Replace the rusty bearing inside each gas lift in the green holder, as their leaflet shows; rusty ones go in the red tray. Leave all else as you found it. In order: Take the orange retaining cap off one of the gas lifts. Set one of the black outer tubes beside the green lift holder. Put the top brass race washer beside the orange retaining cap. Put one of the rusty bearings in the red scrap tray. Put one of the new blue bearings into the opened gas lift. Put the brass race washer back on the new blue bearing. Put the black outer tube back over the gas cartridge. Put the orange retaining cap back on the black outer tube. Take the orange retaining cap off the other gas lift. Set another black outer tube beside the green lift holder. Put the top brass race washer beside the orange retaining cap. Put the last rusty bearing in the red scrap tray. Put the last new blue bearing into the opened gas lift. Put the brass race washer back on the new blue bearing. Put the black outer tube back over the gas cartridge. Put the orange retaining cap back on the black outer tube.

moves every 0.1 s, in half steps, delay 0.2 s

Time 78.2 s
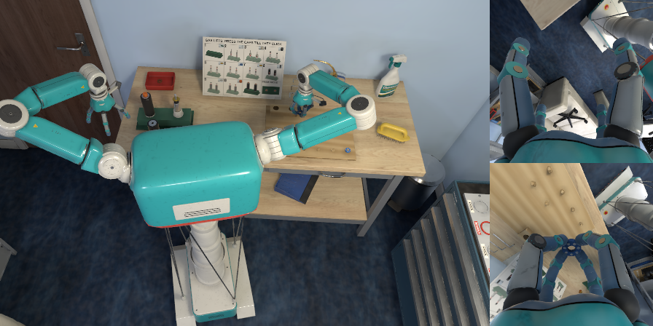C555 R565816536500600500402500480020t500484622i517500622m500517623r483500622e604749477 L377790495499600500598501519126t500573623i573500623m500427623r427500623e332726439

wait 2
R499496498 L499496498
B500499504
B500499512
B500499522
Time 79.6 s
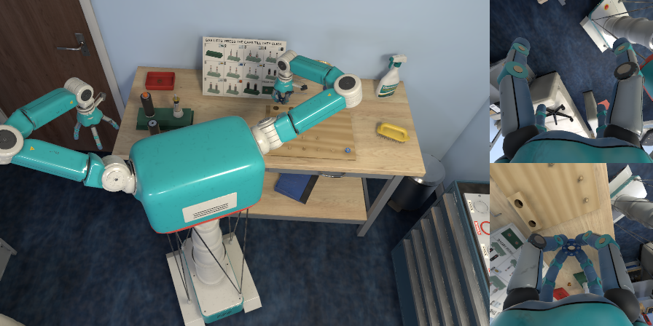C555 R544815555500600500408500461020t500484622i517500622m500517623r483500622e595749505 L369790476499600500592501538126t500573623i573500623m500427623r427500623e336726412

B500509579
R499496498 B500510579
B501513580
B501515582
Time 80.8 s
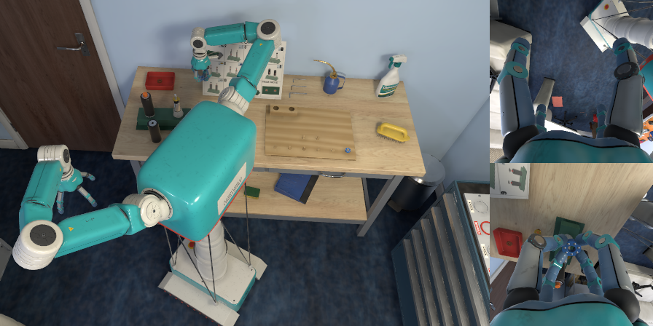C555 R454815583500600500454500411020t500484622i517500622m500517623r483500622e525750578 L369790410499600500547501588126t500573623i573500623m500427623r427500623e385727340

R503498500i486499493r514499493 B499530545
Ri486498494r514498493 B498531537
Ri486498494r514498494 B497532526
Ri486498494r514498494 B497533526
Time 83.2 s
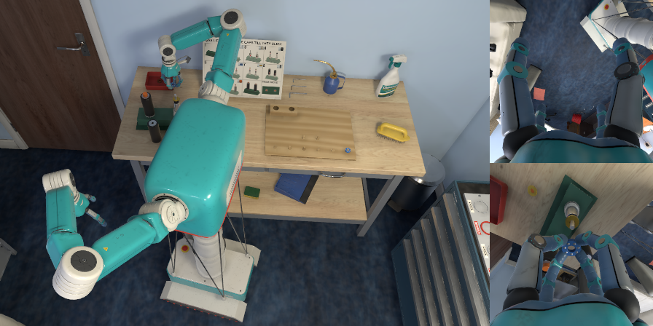C555 R425824578500600500477500403020t500483622i517500623m500517623r483500623e492748590 L379790390499600499524501597126t500573623i573500623m500427623r427500623e410727326

R507512499i486498493m499484492r515498493 L504496499
R506510501i486498493m499484492r515498493
Ri486498493m499484492r515498493 L500496503
R500500500i486498493m499484492r515498493
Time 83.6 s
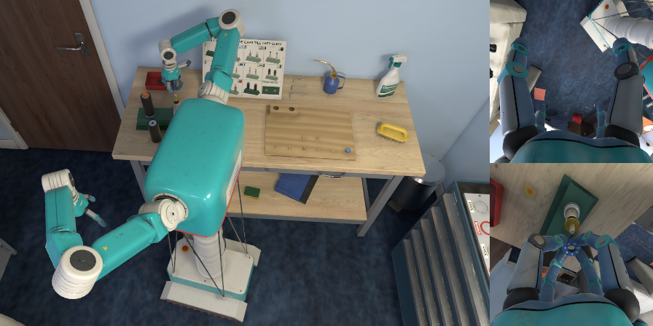C555 R425828578500600500477500403020t500483622i517500623m500517623r483500623e491749590 L378790390499600499524501597126t500573623i573500623m500427623r427500623e410727326

Ri486498493m499484492r515498492
Ri486498493m499484492r515498492
Ri486498493m499484492r515498492
Ri486498493m499484492r515498493
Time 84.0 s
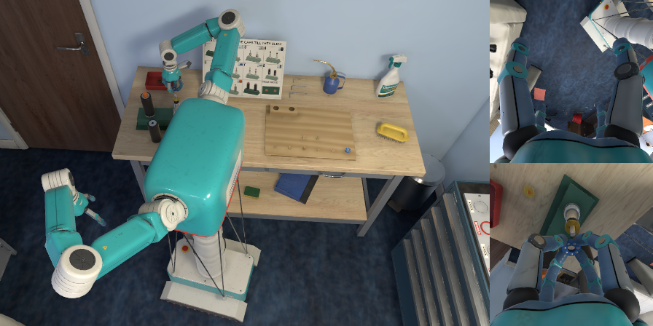C555 R425829578500600500477500403020t500483622i517500623m500517623r483500623e491750590 L378790391499600499524501597126t500573623i573500623m500427623r427500623e410727327

R500502500i486498493m499484492r515498493
R503514500i486497493m499485492r515497493
R504524499i486497493m499485492r515497492
R504528499i486497493m499485492r515497492
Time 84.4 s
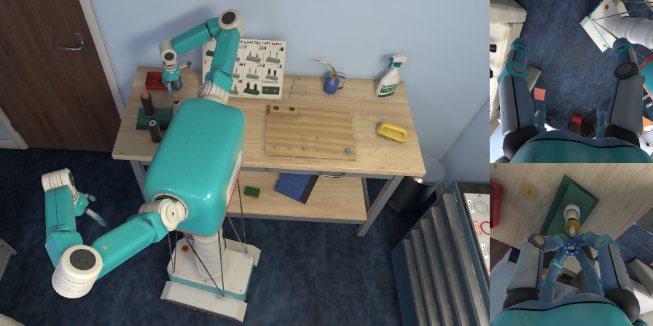C555 R425830578500600500477500403020t500483622i517500623m500517623r483500623e491750590 L378790391499600499524501597126t500573623i573500623m500427623r427500623e410727327

R502526499i486497493m499485492r515497492
R499520498t500511494i486497493m499485492r515497492
R500512500i486497493m499485493r515497493
Ri486497493m499485493r515497493
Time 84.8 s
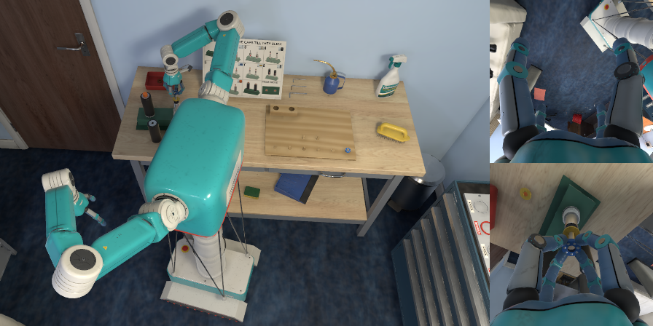C555 R425836578500600500477500403020t500483622i517500623m500517622r483500623e489752591 L378790391499600499524501597126t500573623i573500623m500427623r427500623e410727327

Ri486497493m499485493r515497493
Ri486497493m499484492r515497493
Ri486497493m499484492r515497492
R502500499i486497493m499484492r515497492
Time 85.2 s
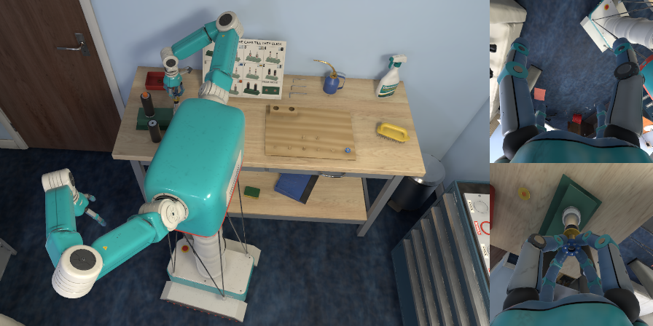C555 R425838578500600500477500403020t500484622i517500623m500517623r483500623e489753592 L378790391499600499524501597126t500573623i573500623m500427623r427500623e410727327

R502512499i486497493m499484492r515497492
R502520499i486497493m499484492r515497493
R501522502i486497493m499484492r515497493
R501518502i486497493m499484492r515497493
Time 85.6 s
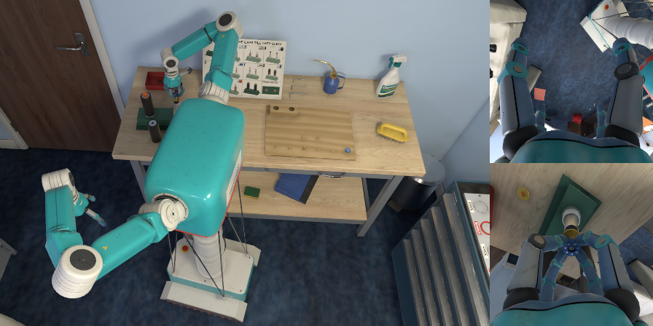C555 R425839578500600500477500403020t500484622i517500623m500517623r483500623e488754592 L378790391499600499524501597126t500573623i573500623m500427623r427500623e410727327

R502508499i486497493m499484492r515497492
Ri486497493m499484492r515497492
Ri486497493m499484492r515497492
Ri486497493m498484492r515497493
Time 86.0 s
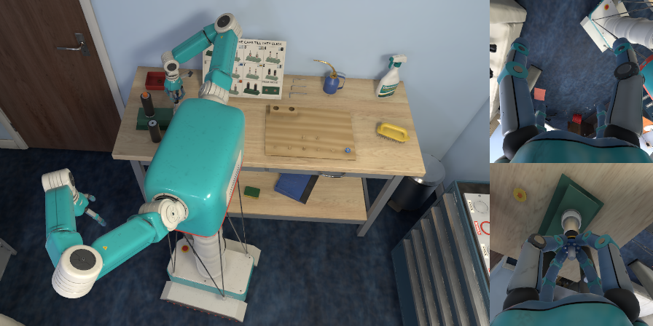C555 R425843578500600500477500403020t500484622i517500623m500517623r483500623e487756593 L378790391499600499524501597126t500573623i573500623m500427623r427500623e410727327

Rt500506497i492498496m499490496r509498496
Rt500501499i498500499m500498499r502500499
R501496502t500499500i501500500m500501500r499500500
Rt500498500i502500500m500503500r498500500
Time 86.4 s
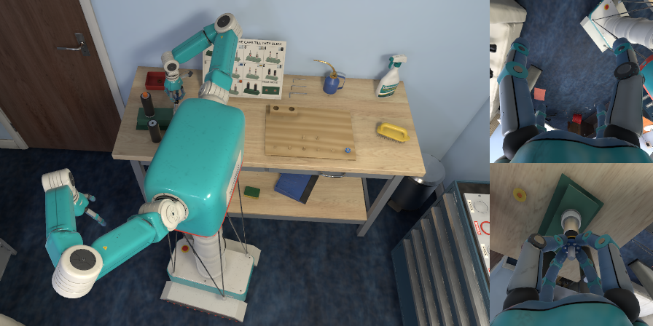C555 R425843578500600500477500403020t500483622i517500623m500517623r483500623e487756593 L378790391499600499524501597126t500573623i573500623m500427623r427500623e410727327

R500496500t500497500i503500500m500503500r497500500
Rt500494500i507500500m500507500r493500500
Rt500490500i511500500m500511500r489500500
Rt500491500
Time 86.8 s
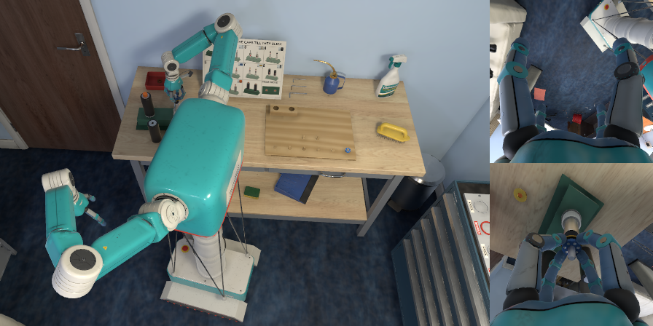C555 R425843578500600500477500403026t500481622i519500623m500520623r481500623e487756593 L378790391499600499524501597126t500573623i573500623m500427623r427500623e410727327

hold
Ri503500500
Rt500499501
Rr499500500
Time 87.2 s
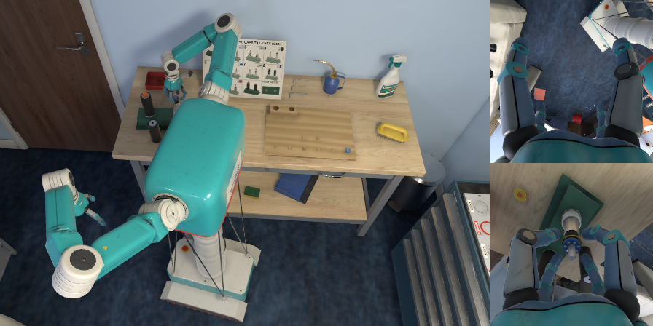C555 R425843578500600500477500403046t500471622i529500623m500530623r471500623e487756593 L378790391499600499524501597126t500573623i573500623m500427623r427500623e410727327

R502486499
R502466499
R501454502
R501454504
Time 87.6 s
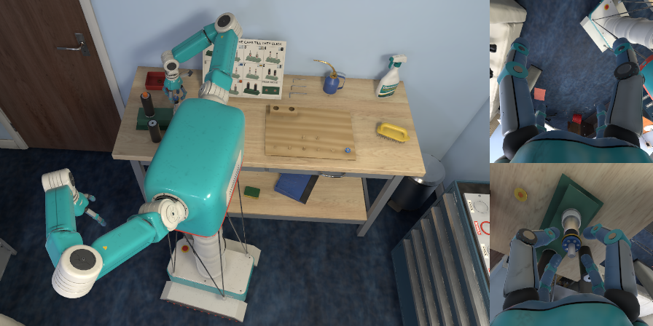C555 R425842578500600500477500403048t500470623i530500623m500531623r469500623e488756593 L378790391499600499524501597126t500573623i573500623m500427623r427500623e410727327

R498458517
R493458542
R488464564
R483480581
